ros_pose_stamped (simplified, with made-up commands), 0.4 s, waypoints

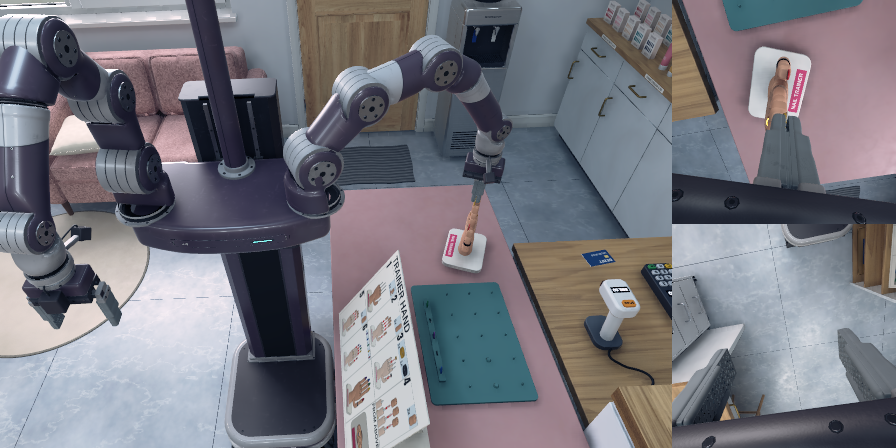R 341 -230 409, 0 0 -100, 0 100 0, 94. L -94 621 265, 1 -1 -100, -37 -93 0, 1. Base. Camera 834 220 1105, -71 1 -70, 4 100 -3
right_pose: {position: {x: 0.3413, y: -0.2300, z: 0.4093}, orientation: {x: 0.000, y: -1.000, z: 0.000, w: 0.000}}
right_gripper: {position: 0.0940}
left_pose: {position: {x: -0.0941, y: 0.6211, z: 0.2655}, orientation: {x: 0.982, y: -0.190, z: 0.003, w: 0.002}}
left_gripper: {position: 0.0010}
base: {forward: 0.0000, left: 0.0000, turn_left: 0.000}

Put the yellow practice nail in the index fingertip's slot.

right_pose: {position: {x: 0.3412, y: -0.2303, z: 0.4093}, orientation: {x: 0.000, y: -1.000, z: 0.000, w: 0.001}}
left_pose: {position: {x: -0.0949, y: 0.6225, z: 0.2576}, orientation: {x: 0.982, y: -0.190, z: 0.003, w: 0.002}}
left_gripper: {position: 0.0000}
